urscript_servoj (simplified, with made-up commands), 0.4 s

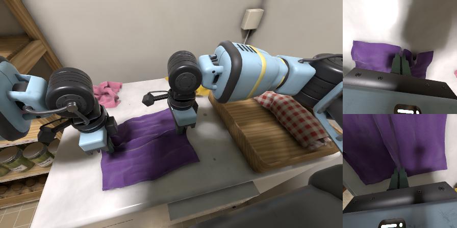R joints 119 33 -86 112 89 -92 -13, 463 -114 18, 0 1 -100, 100 1 0, 2. L joints 135 30 -105 112 -83 79 -8, 454 102 17, 0 0 -100, 100 3 0, 2. Torso joints 339. Base. Camera 213 -21 388, 65 -18 -74, -26 -96 0
right: servoj([2.0806, 0.5837, -1.5029, 1.9479, 1.5551, -1.6116, -0.2195])
right: rq_move(250)
left: servoj([2.3539, 0.5248, -1.8249, 1.9612, -1.4401, 1.3737, -0.1458])
left: rq_move(250)
set_torso([0.339])
set_base([0.000, 0.000, 0.0000])

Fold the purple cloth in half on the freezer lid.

right: servoj([2.1360, 0.5781, -1.4493, 1.9385, 1.6283, -1.6731, -0.2173])
right: rq_move(255)
left: servoj([2.4071, 0.5328, -1.7713, 1.9523, -1.3667, 1.4362, -0.1635])
left: rq_move(255)
set_base([0.000, 0.000, 0.0001])
